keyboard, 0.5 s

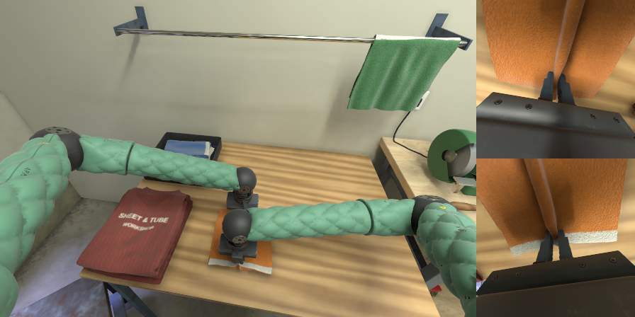R 1 728 317, 0 100 0, 99 0 -11, 12. L 16 730 482, 0 100 0, -99 0 10, 10. Base. Head 0 41. Camera 1531, 0 66 75, 100 0 0

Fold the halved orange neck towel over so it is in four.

R> a1 r44 w1 q1 x5 L> a1 r45 x5
